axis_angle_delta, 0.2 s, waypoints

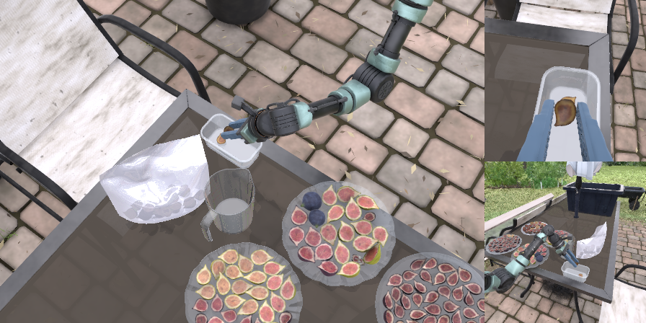R 535 -228 102, 4 -66 -75, -100 -5 -1, 25. Camera 1123 333 1442, -35 -32 -88, -60 80 -5

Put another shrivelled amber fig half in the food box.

position: -0.3 2.3 -1.4; rotation: -0.16 0.06 -0.99 2.8; gripper: 2.3
